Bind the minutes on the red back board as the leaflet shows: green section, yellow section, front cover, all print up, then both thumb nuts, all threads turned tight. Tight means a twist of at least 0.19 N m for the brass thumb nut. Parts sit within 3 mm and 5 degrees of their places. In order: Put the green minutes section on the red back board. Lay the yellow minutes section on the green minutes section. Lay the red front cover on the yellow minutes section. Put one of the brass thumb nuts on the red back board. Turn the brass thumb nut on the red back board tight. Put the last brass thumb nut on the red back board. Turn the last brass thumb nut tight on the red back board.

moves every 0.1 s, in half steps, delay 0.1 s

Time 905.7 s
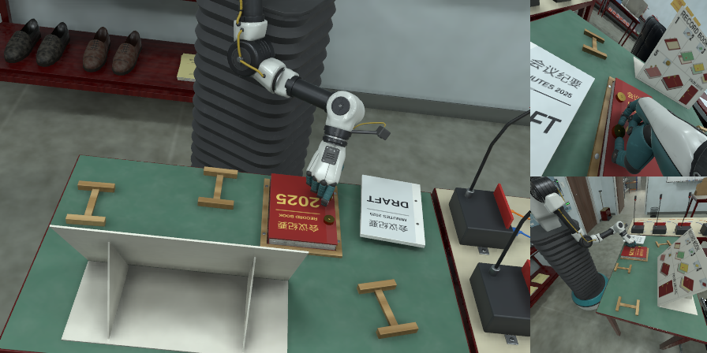C542 R563748506501600500468500405009t512530606i518564608m507544564r490542557l479541552e513702586

Rt507518491i503481490
Rt502507497i501493497r501500500
Rt499499500i500501500m500499501l500499500
Rt498496501i499503500
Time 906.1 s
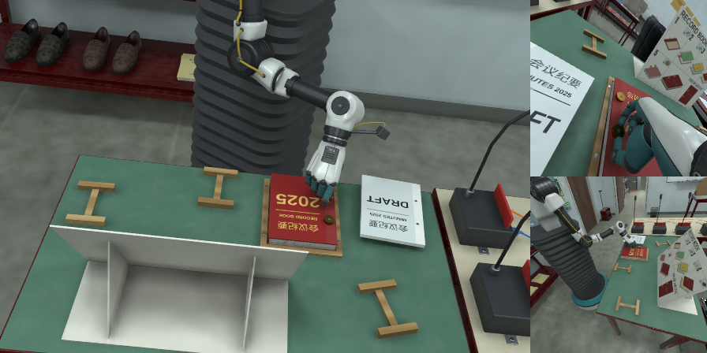C542 R563748506501600500467500406009t513530607i518564608m507544564r491542557l478541552e513702586

Rt499495500i500505500
Rt499496500
hold
Rt499498500i499503501
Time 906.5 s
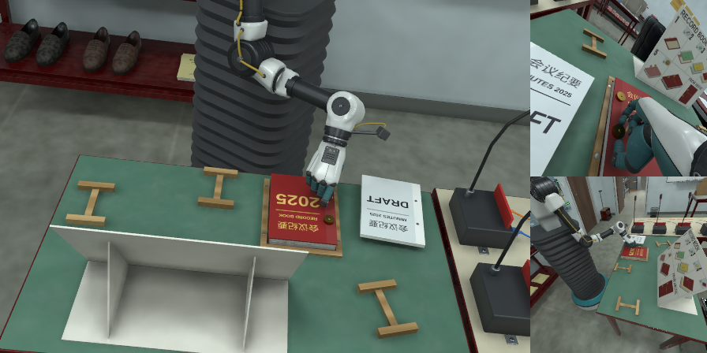C542 R563748506501600500467500406016t511525606i518567607m507543564r491542557l478541552e513702586

Rt500498500i499503501
Ri499503501
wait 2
R500502500500480500500i500503502
R500502500500460500500
R500504500500440500500t500501500
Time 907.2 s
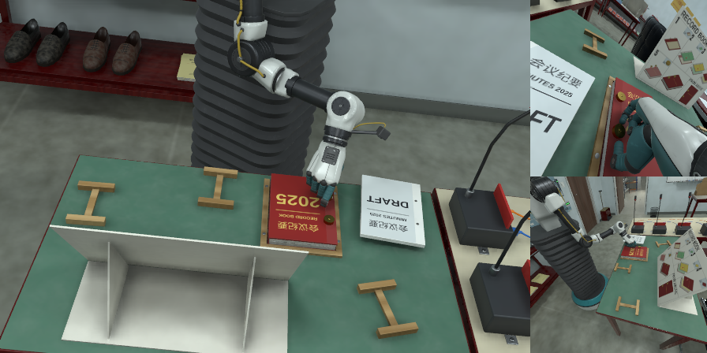C542 R563748506500600500475500403017t511524606i518569607m507543564r491542557l478541552e510702586

R502504499500428500500t506504500i499497501m500500510r499498509l501499508
R503504500500432500500i500496500
R503504500500446500500t505504500i500495500
R504504502500468500500i500495500l500500502
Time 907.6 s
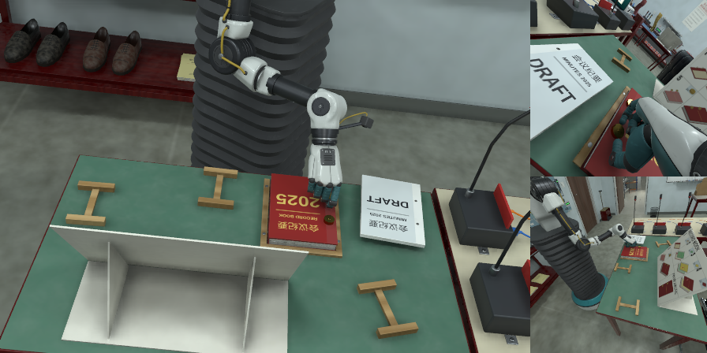C542 R563748505500600500519500402013t516527606i517566607m507543573r490540565l479539559e498701584

Rt500498500i500496501
Rt500499500i500499500
Rt500502499i500498499m500500498r500500498l500500498
Rt501505498i501496498m500500497r500500497
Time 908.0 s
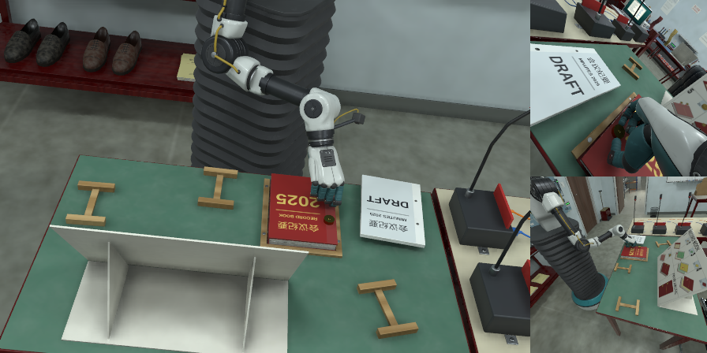C542 R563748505500600500529500404012t517527606i518564607m507543574r490540565l479539559e497700583

Rt501505498m500500497l501500497
Rt501505498i501493498m500500497r500500497
R501502502500518500500t501511496i502488495m500500497r500500497l501501498
R500502503500552500500t502520491i504480489m500500497l500500498
